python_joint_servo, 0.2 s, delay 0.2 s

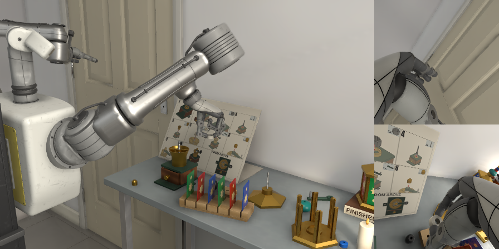R joints 121 64 -113 110 -98 78 -71, 581 -234 193, 0 0 -100, 74 -67 0, 7, tips 17 35 122, 18 68 123, 7 48 68, -11 47 60. L joints -17 126 39 123 -127 79 -9, 576 420 405, 94 -4 -33, -5 -100 -2, 104, tips 9 10 133, 25 -112 135, 7 -113 135, -11 -113 131. Torso joints 635. Base. Camera -516 -1054 690, 73 61 -31, 64 -77 0
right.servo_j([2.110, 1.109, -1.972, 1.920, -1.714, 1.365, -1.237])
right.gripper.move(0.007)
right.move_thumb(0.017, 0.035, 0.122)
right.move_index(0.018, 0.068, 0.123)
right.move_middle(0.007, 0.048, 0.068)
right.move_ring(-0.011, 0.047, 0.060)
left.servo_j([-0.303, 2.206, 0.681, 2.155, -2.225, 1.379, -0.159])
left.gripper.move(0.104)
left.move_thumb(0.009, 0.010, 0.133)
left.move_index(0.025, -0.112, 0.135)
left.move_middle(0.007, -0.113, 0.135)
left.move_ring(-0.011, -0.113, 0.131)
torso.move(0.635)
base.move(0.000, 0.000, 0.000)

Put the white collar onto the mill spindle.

right.servo_j([2.125, 0.913, -1.896, 1.920, -1.670, 1.377, -1.141])
right.gripper.move(0.000)
right.move_thumb(0.017, 0.042, 0.120)
right.move_index(0.019, 0.060, 0.120)
left.servo_j([-0.302, 2.204, 0.681, 2.155, -2.224, 1.379, -0.161])
